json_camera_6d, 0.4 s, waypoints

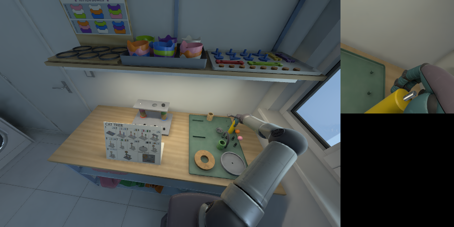R 554 84 971, 6 63 77, 45 -71 54, 36, tips 15 21 124, 24 72 126, 6 72 125, -10 40 66, -22 39 59. Base. Camera 861, 0 -73 -69
{"arm": {"position": [0.554, 0.084, 0.971], "rotation": [-0.889, -0.316, 0.332, 0.454, -0.708, 0.541], "gripper": 0.036, "thumb": [0.015, 0.021, 0.124], "index": [0.024, 0.072, 0.126], "middle": [0.006, 0.072, 0.125], "ring": [-0.010, 0.040, 0.066], "little": [-0.022, 0.039, 0.059]}, "base": [0.000, 0.000, 0.000]}

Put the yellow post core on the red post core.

{"arm": {"position": [0.555, 0.084, 0.971], "rotation": [-0.888, -0.317, 0.332, 0.454, -0.708, 0.541], "gripper": 0.014, "thumb": [0.017, 0.046, 0.118], "index": [0.022, 0.057, 0.122], "middle": [0.006, 0.059, 0.121], "ring": [-0.010, 0.040, 0.063], "little": [-0.021, 0.039, 0.056]}, "base": [0.000, 0.000, 0.000]}
